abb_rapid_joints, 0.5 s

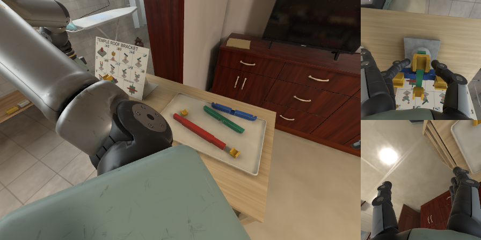R joints 132 -3 -127 68 -71 52 66, 590 -12 294, 0 0 -100, 0 100 0, 126, tips 0 -75 145, 23 74 147, 0 74 147, -23 74 147. L joints 47 139 -91 76 -66 39 -18, -73 778 188, 2 -1 -100, -61 79 -2, 45, tips 0 32 145, 23 -101 131, 0 -31 146, -23 -99 132. Torso joints 674. Base. Head 65 48. Camera 86 75 599, 28 60 -75, 91 -42 0
T_ROB_R: MoveAbsJ [131.7,-2.7,-126.9,68.4,-71.3,52.4,65.8], vmax, fine, tool0;
T_ROB_R: g_MoveTo 126.1;
T_ROB_R: Set_thumb [0.0,-75.3,145.1];
T_ROB_R: Set_index [23.0,73.6,146.7];
T_ROB_R: Set_middle [0.0,73.6,146.7];
T_ROB_R: Set_ring [-23.0,73.6,146.7];
T_ROB_L: MoveAbsJ [47.1,139.3,-91.0,76.1,-65.9,39.0,-17.8], vmax, fine, tool0;
T_ROB_L: g_MoveTo 45.1;
T_ROB_L: Set_thumb [0.0,32.0,145.2];
T_ROB_L: Set_index [23.0,-100.9,130.8];
T_ROB_L: Set_middle [0.0,-30.8,146.1];
T_ROB_L: Set_ring [-23.0,-99.2,132.2];
Set_torso [674.3];
Set_base [0.0,0.0,0.0];
Set_head [64.9,48.0];

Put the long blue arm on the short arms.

T_ROB_L: MoveAbsJ [42.7,141.4,-86.6,76.9,-68.2,42.6,-19.2], vmax, fine, tool0;
T_ROB_L: g_MoveTo 36.6;
T_ROB_L: Set_thumb [0.0,26.0,145.2];
T_ROB_L: Set_index [23.0,-102.7,129.0];
T_ROB_L: Set_middle [0.0,-26.8,147.1];
T_ROB_L: Set_ring [-23.0,-102.9,129.4];
Set_base [-0.1,0.1,0.0];
